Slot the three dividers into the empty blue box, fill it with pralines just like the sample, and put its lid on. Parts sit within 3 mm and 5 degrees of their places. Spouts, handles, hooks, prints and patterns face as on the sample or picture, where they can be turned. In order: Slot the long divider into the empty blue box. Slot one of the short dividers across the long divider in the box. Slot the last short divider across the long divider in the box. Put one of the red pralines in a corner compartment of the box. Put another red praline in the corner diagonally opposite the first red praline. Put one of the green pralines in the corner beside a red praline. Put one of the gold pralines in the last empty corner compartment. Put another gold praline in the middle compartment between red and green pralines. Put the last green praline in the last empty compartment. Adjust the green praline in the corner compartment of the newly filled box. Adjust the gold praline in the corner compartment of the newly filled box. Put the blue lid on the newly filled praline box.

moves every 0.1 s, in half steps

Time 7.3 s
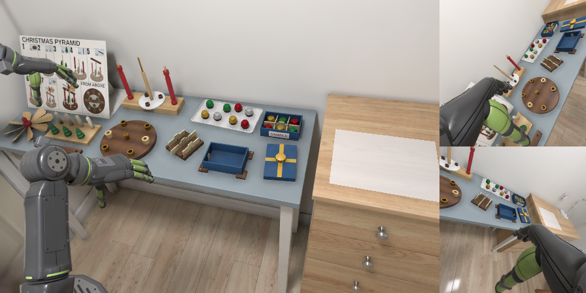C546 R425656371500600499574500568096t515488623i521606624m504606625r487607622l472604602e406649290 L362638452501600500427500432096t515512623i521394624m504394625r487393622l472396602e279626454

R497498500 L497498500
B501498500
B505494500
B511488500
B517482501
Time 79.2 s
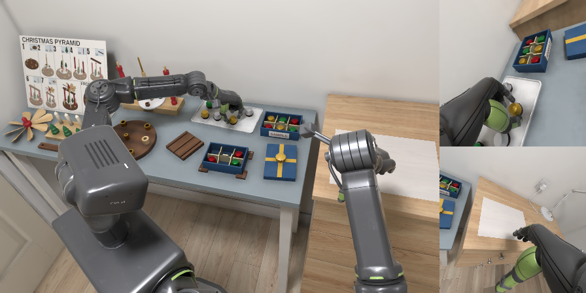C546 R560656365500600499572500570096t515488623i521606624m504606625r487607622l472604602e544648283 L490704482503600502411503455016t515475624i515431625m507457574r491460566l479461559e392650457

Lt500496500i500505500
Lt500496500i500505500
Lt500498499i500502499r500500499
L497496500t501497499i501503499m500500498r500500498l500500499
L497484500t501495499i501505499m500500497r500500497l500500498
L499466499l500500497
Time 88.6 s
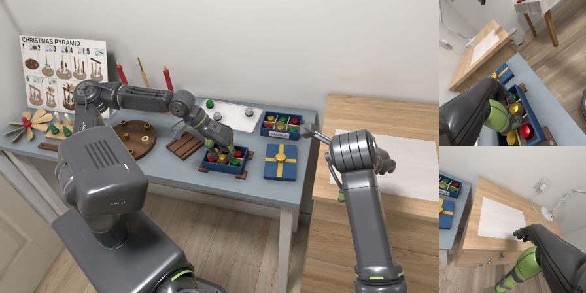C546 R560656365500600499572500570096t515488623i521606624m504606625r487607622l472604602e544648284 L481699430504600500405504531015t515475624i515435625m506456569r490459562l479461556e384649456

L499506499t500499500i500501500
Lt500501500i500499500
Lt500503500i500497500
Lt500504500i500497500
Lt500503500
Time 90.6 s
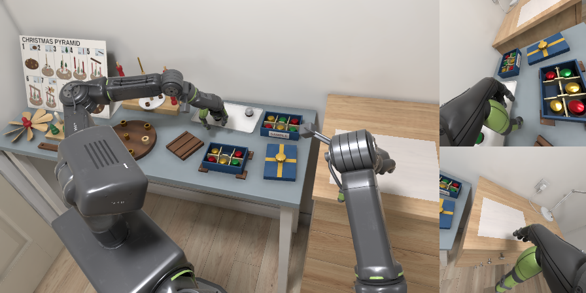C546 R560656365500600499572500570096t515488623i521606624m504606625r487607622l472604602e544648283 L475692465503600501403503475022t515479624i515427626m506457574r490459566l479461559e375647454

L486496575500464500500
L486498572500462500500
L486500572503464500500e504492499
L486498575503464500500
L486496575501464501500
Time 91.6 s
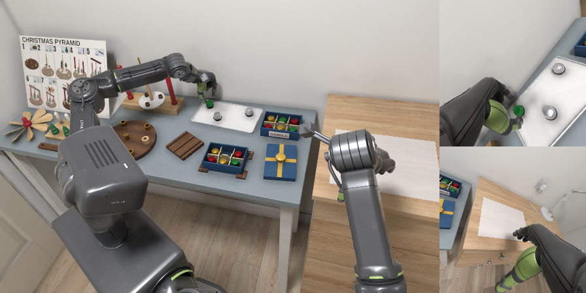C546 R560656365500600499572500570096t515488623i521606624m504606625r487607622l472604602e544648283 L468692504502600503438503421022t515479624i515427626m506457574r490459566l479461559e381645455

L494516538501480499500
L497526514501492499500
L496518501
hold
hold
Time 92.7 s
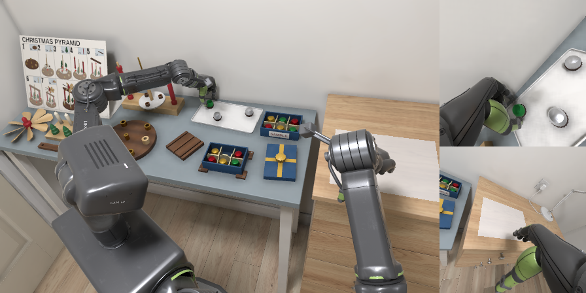C546 R560656365500600499572500570096t515488623i521606624m504606625r487607622l472604602e544648283 L467701509502600503446504416022t515479624i515427626m506457574r490459566l479461559e383648456

L499516499
L499510499
hold
hold
L500496497t500495500i499505500
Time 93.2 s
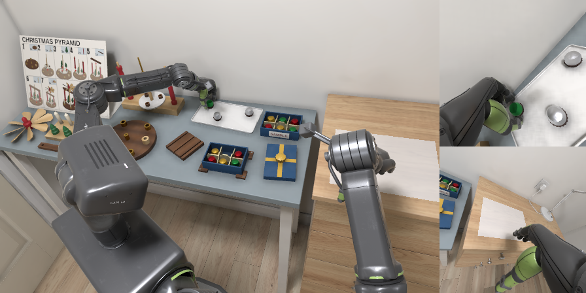C546 R560656365500600499572500570096t515488623i521606624m504606625r487607622l472604602e544648283 L467704509502600503445504416022t515479624i515427626m506457574r490459566l479461559e383649456

hold
Lt500495500i500506500
Lt500496500i500507500
Lt500496500
Lt500498499i500504499
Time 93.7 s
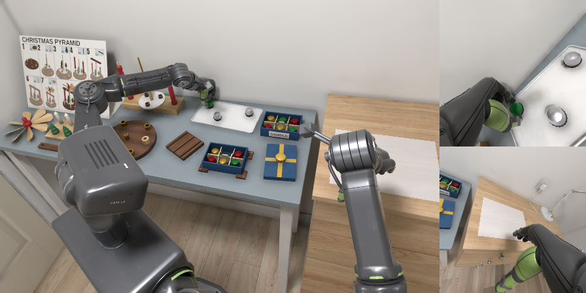C546 R560656365500600499572500570096t515488623i521606624m504606625r487607622l472604602e544648283 L467704509502600503445504416014t515474625i515433626m506457574r490459566l479461559e383649456

L499496499t501497499i501504498m500500498r500500498l500500498
L499482499m500500497r500500497
L499464499t501496499i501502499l500500497
L500446497m500500497r500500498e506476494
L501438493500502500500
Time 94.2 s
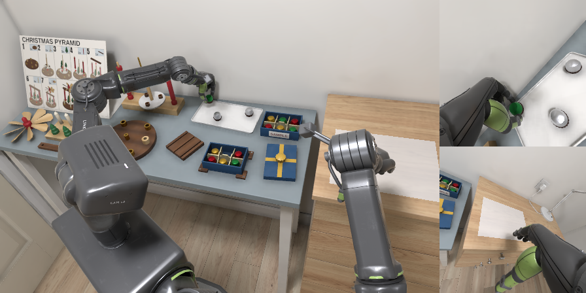C546 R560656365500600499572500570096t515488623i521606624m504606625r487607622l472604602e544648283 L468695509502600503445504416014t515474624i516433625m506457570r490459562l478461556e383647456

L507450473500514500500
L510472452500526500500
L513488440500532500500
L514494436500536500500
L513498435499536501500
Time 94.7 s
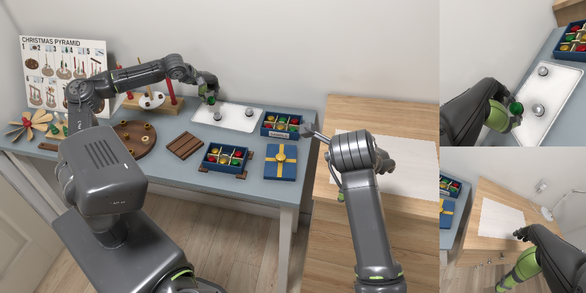C546 R560656365500600499572500570096t515488623i521606624m504606625r487607622l472604602e544648283 L471690495502600503425504434014t515474624i516433625m506457569r490459562l478461556e379646455

L514500433499536501500
L514500433499536499500e489500497
L513498435499536499500
L514496436500536500500
L516498435500534500500
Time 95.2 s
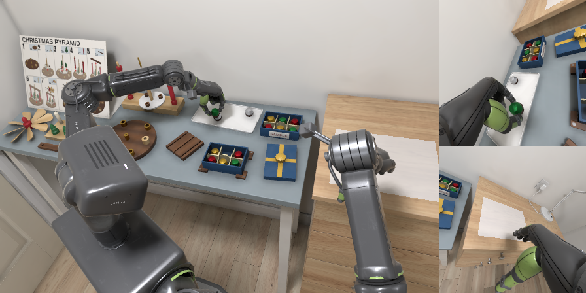C546 R560656365500600499572500570096t515488623i521606624m504606625r487607622l472604602e544648284 L475690478503600503408504462014t515474624i516433625m506457569r490459562l478461556e376646454

L516498435499534499500
L513498435497536500500
L513498435499536501500
L514498433500536500500
L514496433499536499500e513496501
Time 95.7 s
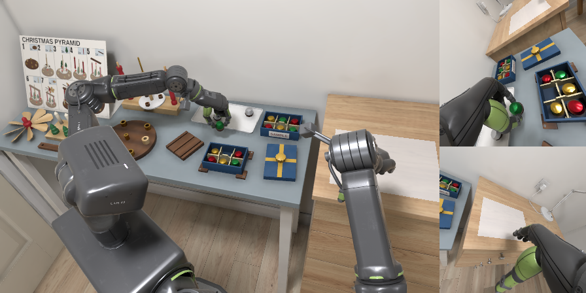C546 R560656365500600499572500570096t515488623i521606624m504606625r487607622l472604602e544648284 L479690462503600501400503491014t515474624i516433625m506457569r490459562l478461556e378648455

L514498436499536499500
L514496436500536500500
L514498436500534500500
L512506442499532499500
L509514450499528499500
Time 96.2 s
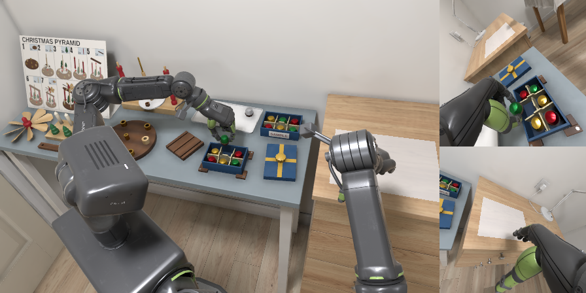C546 R560656365500600499572500570096t515488623i521606624m504606625r487607622l472604602e544648284 L483691443503600500404503527014t515474624i516433625m506457569r490459562l478461556e384648456

L505522469500516500500
L501526487
L497518497
L497506500499500499500
hold
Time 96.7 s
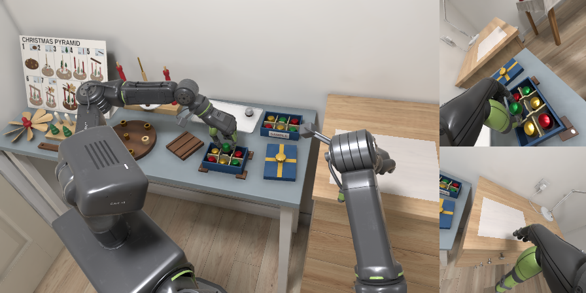C546 R560656365500600499572500570096t515488623i521606624m504606625r487607622l472604602e544648284 L484696441504600500405504531014t515474624i516433625m506457569r490459562l478461556e385650457

hold
L499504499e501494499
L499512499
L499516499
L497514500t500498500
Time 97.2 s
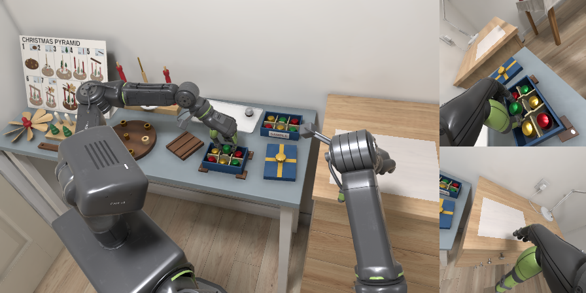C546 R560656365500600499572500570096t515488623i521606624m504606625r487607622l472604602e544648283 L484699441504600499405504531014t515474624i516433625m506457569r490459562l478461556e385650457

L497508500t500499500i500501500
Lt500501500i500499500
Lt500503500i500497500
Li500497500
hold
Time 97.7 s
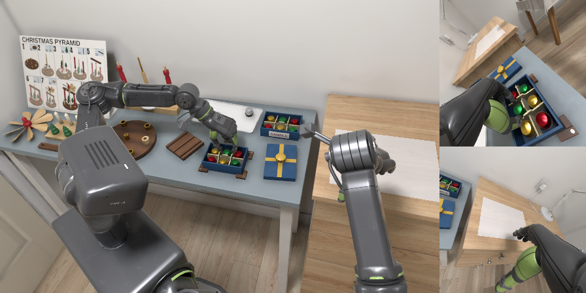C546 R560656365500600499572500570096t515488623i521606624m504606625r487607622l472604602e544648283 L484700441504600500405504531018t515477624i516430625m506457569r490459562l478461556e385651457

L497494500i500498500m500500502r500500502l500500502
L494482503t500501500
L489472509t500494500i500505500m500500505r500500504l501500503
L474476527t500488500i500511500
L457488545499500499500i500511500
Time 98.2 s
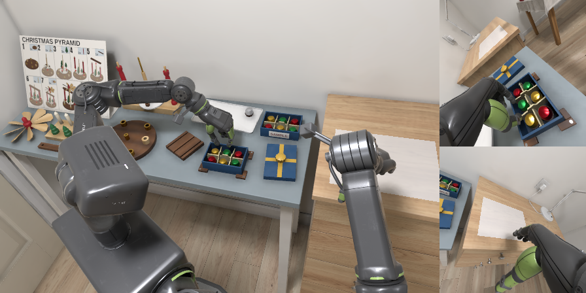C546 R560656365500600499572500570096t515488623i521606624m504606625r487607622l472604602e544648283 L480695445504600500405504531008t515470624i516436626m506457574r490459566l479461559e382651457

L456494546t500499500i500502500
L464496535500500497500t500497499i500503499m500500498r500500498l500500499
L481496517t500497500i500503500m500499500r500501500l500500501
Lt500497500
Lt500497501m500500501l500500501
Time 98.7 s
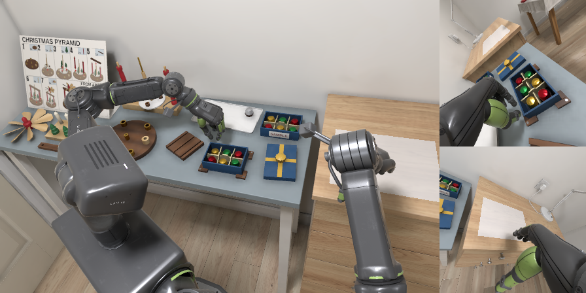C546 R560656365500600499572500570096t515488623i521606624m504606625r487607622l472604602e544648284 L474695452506600499405506531002t515465624i516441625m506456574r491460566l479461560e375654456

Lt500497499i501503499m500500499r500499499l500500499
L500498497t500501500i500501500m500501500r500499500l500500499
L510500484t499500500e511488500
L525502468t500500501
L537502455
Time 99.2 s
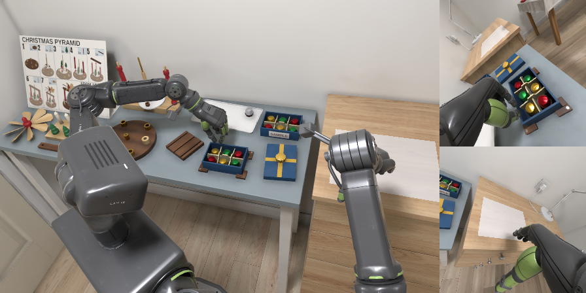C546 R560656365500600499572500570096t515488623i521606624m504606625r487607622l472604602e544648284 L478696447505600499405505531000t515464625i516443625m506457574r491459566l479461559e378652456

L540506450
L529514461
L514522480
L503516494
L499506499
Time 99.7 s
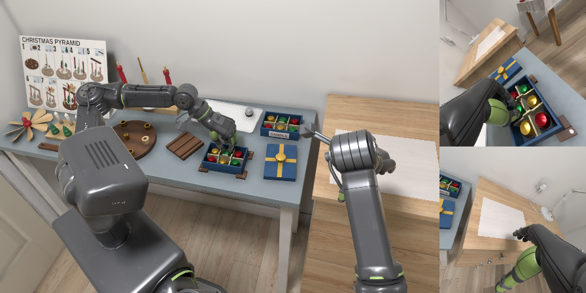C546 R560656365500600499572500570096t515488623i521606624m504606625r487607622l472604602e544648284 L484700440505600499405505531000t515463625i516443626m506457574r491459566l479461559e384652457

L499502501
L501500504
Lt499501499
L500498500
L501486499
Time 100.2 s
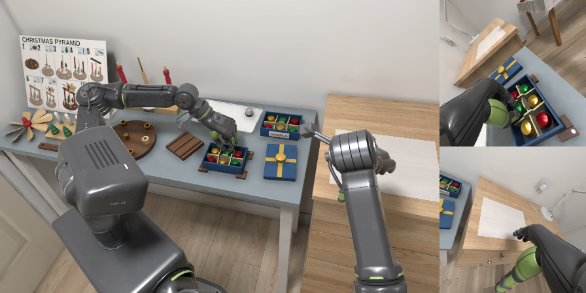C546 R560656365500600499572500570096t515488623i521606624m504606625r487607622l472604602e544648284 L484700441505600499405505531000t515464624i516443626m506457574r491459566l479461559e385652457

L508476497e511484497
L531478488e532478498
L549490481t500500501
L542510482
L521520490500500500500
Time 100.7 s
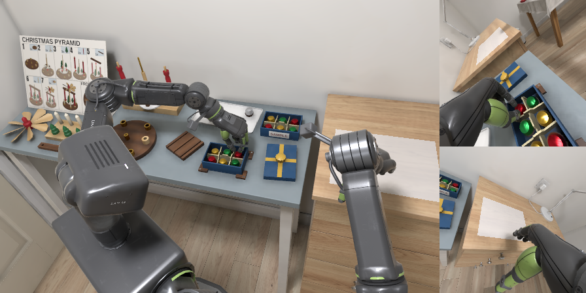C546 R560656365500600499572500570096t515488623i521606624m504606625r487607622l472604602e544648283 L493698438505600499405505531000t514464625i516443625m506457574r491459566l479461559e393648457

L506514497
L499506499
L500502500
L504502501t501500500
L504500501
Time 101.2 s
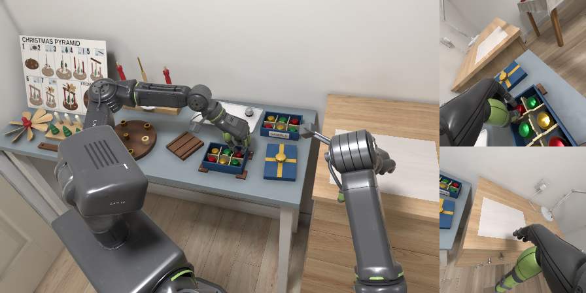C546 R560656365500600499572500570096t515488623i521606624m504606625r487607622l472604602e544648283 L494700438505600499405505531000t515464625i516443625m506457574r491459566l479461559e395649457

L501498499
L497486497
L494476492t500500499
L484478468
L475490448e486482495
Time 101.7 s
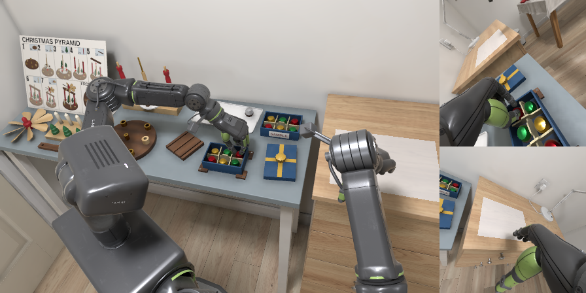C546 R560656365500600499572500570096t515488623i521606624m504606625r487607622l472604602e544648283 L493696433505600499405505531000t515464624i516443625m506457574r491459566l479461559e394648457

L479506458e490488496
L488520478t500500501e494500500
L494518492
L497508497
L501500493
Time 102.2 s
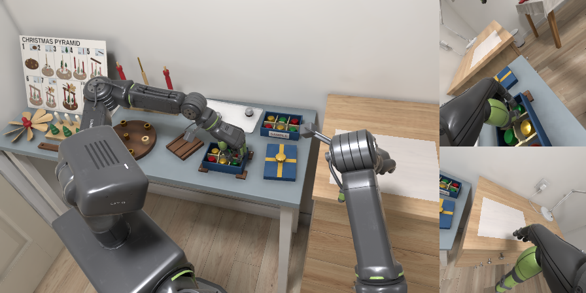C546 R560656365500600499572500570096t515488623i521606624m504606625r487607622l472604602e544648284 L491700428505600499405505531000t515464625i516443625m506457574r491459566l479461559e393647456

L503500489
L503500491
L500498497t500499499
L494486500
L486474503
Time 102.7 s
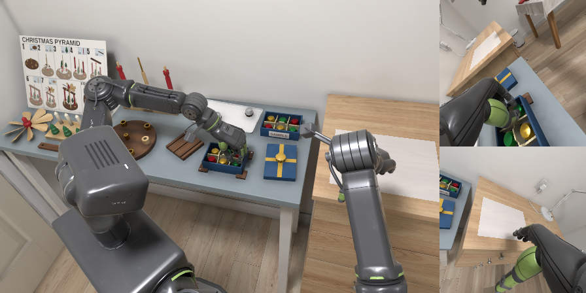C546 R560656365500600499572500570096t515488623i521606624m504606625r487607622l472604602e544648284 L491699427505600499405505531000t515463624i516443626m506457574r491459566l479461559e393646456

L461478509
L441492515
L448508514
L470518508t500501501
L489516503
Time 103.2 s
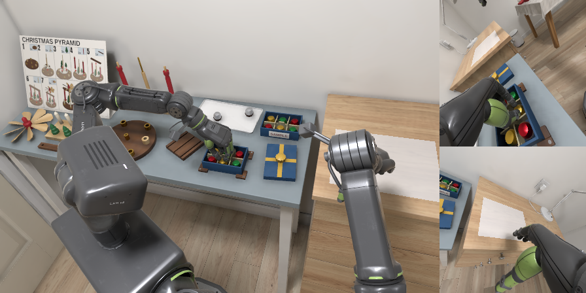C546 R560656365500600499572500570096t515488623i521606624m504606625r487607622l472604602e544648283 L480698430506600499405506531000t515463624i516443626m506457574r491459566l479461559e382649456

L497508500
L503502500
L504500501
hold
L500496500t500499499
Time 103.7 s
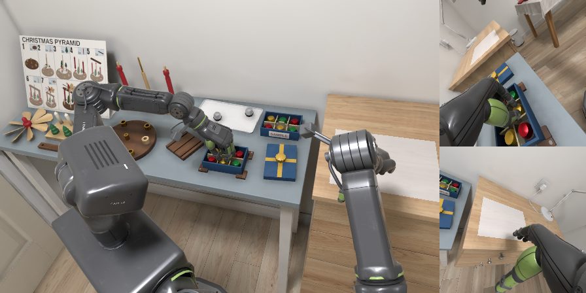C546 R560656365500600499572500570096t515488623i521606624m504606625r487607622l472604602e544648284 L481700431505600499405505531000t515464625i516443625m506457574r491459566l479461559e383650457

L497486500e499486496
L489476503e489488495
L465480511
L444492518
L451508514
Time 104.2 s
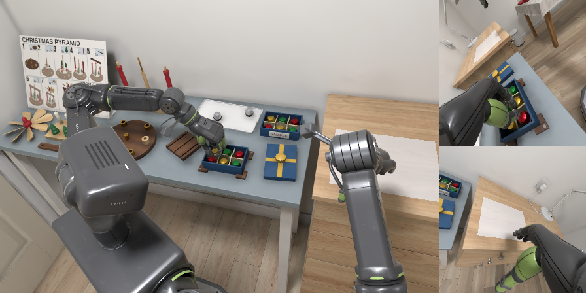C546 R560656365500600499572500570096t515488623i521606624m504606625r487607622l472604602e544648284 L473697434506600499405506531000t515463624i516443625m506457574r491459566l479461559e375650455

L470518508
L489516503
L497508500
L499502496
L494500494
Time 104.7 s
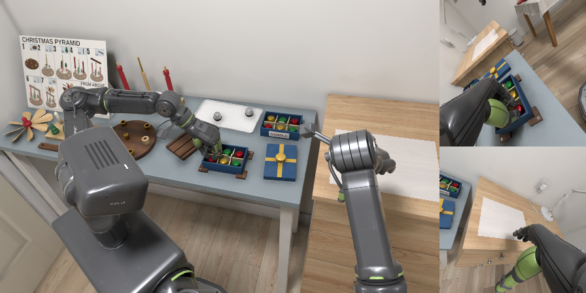C546 R560656365500600499572500570096t515488623i521606624m504606625r487607622l472604602e544648284 L471700434505600499405505531000t515463624i516443625m506457574r491459566l479461559e372653455

hold
L497496497t500501501
L500486500
L503476508
L512480531
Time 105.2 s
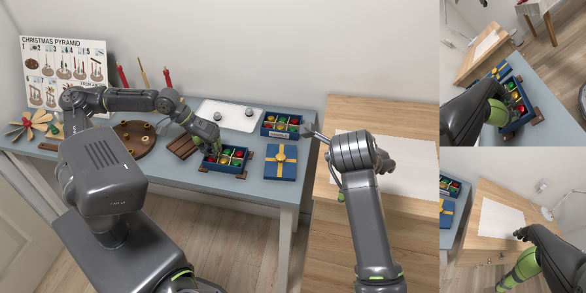C546 R560656365500600499572500570096t515488623i521606624m504606625r487607622l472604602e544648284 L471697434505600499405505531000t515464625i516443625m506457574r491459566l479461559e372652455

L516492549
L514510541e513500504
L506520523
L502516507
L500506503
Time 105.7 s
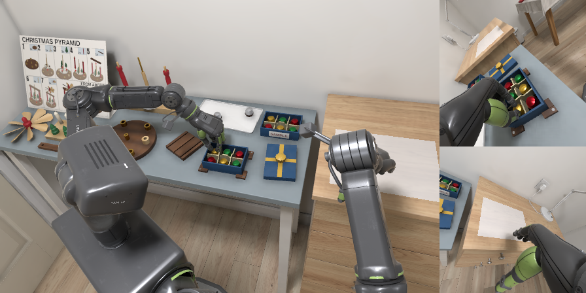C546 R560656365500600499572500570096t515488623i521606624m504606625r487607622l472604602e544648283 L474700443505600499405505531000t515464625i516443625m506457574r491459566l479461559e374653456

L500500506
L500500511
Lt500499499
hold
L503498497
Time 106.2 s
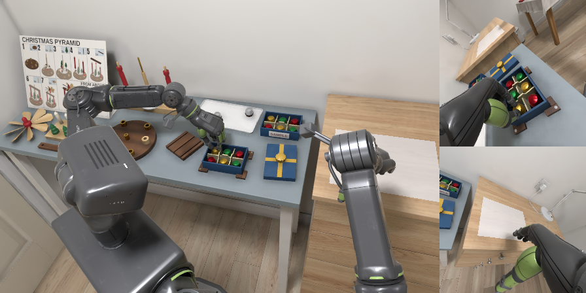C546 R560656365500600499572500570096t515488623i521606624m504606625r487607622l472604602e544648283 L474700444505600499405505531000t515464624i516443625m506457574r491459566l479461559e374653456

L508498494
hold
hold
L492500500t499500500i500499500
L486500500
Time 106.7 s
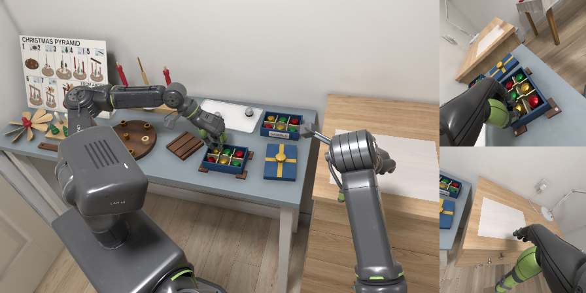C546 R560656365500600499572500570096t515488623i521606624m504606625r487607622l472604602e544648283 L475700444505600499405505531000t515464624i516443625m506457574r491459566l479461559e375653456

L489498500
L494498500
Lt501498500i501503499
Lt501494499i501508498m500500498r500500498l500500498
Lt501493498i501508497m500500497r499500497
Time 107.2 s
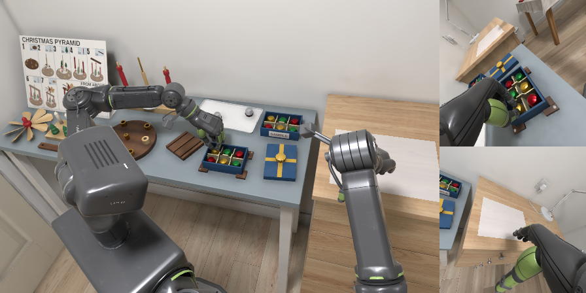C546 R560656365500600499572500570096t515488623i521606624m504606625r487607622l472604602e544648283 L473700444505600499405505531000t515460624i517446625m506457573r491459565l479461558e374654456

Lt501496499i501505499m500500497l501500497
L499498499t500500499i500501500m500500497r500500497
L499490499t500501500m500500497r500500497l501499498
L500478503t500501500i500499500m500500497r500499498l500499498
L500474517t500504501i499496501m500501503r500500504l500500504
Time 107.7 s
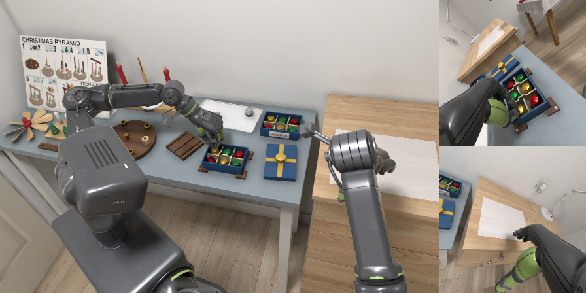C546 R560656365500600499572500570096t515488623i521606624m504606625r487607622l472604602e544648283 L474697445505600499405505531000t515461623i517446624m506457569r490459561l479460555e374653456

L503480531t500503501m500500505
L502488527l500501504
L502496513
L499498501
hold
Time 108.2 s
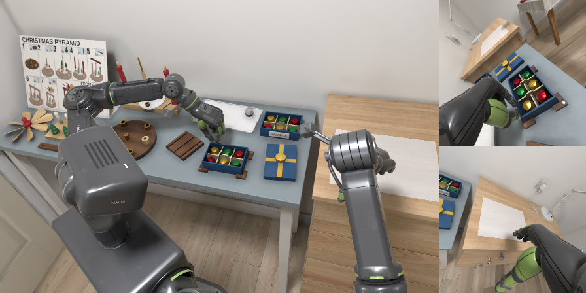C546 R560656365500600499572500570096t515488623i521606624m504606625r487607622l472604602e544648283 L474695449505600499405505531000t515464624i516443625m506457574r490460566l479461560e375653456

L499498499t500503500i500497500
L508498497t500515500i499485500
L522498491t500519500i499481500
L542498482
L563500475
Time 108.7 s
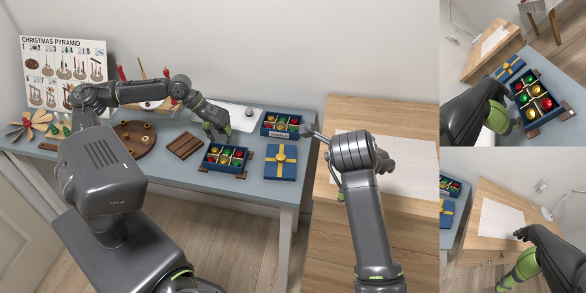C546 R560656365500600499572500570096t515488623i521606624m504606625r487607622l472604602e544648283 L481695447505600499405505531026t515481624i515425626m507457574r490460566l479461560e380652457

L579500470
L587498467e589478500
L590498467e593474493
L590496467503500500500e595482488
L588498466e593490484
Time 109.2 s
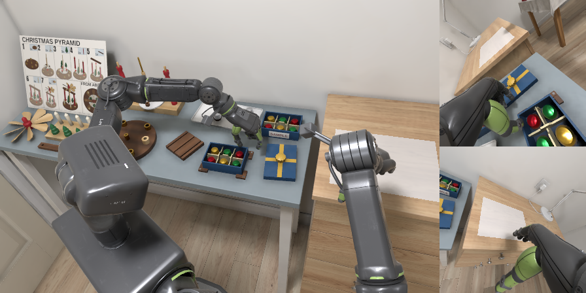C546 R560656365500600499572500570096t515488623i521606624m504606625r487607622l472604602e544648283 L505695438504600499405504531028t515483624i515424625m506457574r490460566l479461560e404647456

L588498466e593494478
L584498470e587500476
L577498472e579502473
L560498478
L539496485
